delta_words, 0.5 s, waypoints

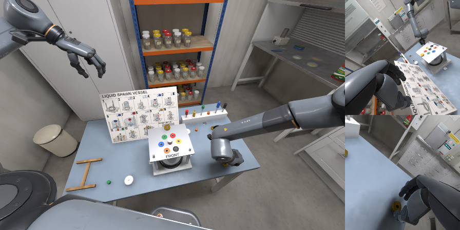R 283 628 243, 0 100 -1, 98 1 19, 36, tips 17 20 124, 26 73 125, 6 73 124, -13 40 66. L -330 259 461, 0 100 0, -99 0 -16, 40, tips 16 -18 123, 26 -75 125, 6 -75 125, -13 -40 67. Base. Head 10 48. Camera 671, 0 74 67, 100 0 0

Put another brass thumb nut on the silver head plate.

R down 24 away 1 tipaway 0 close 17t500508500i500491500m500491500r500500500 L down 1 tipaway 0 open 1t500501500i500500500m500500500r500500500 E497501
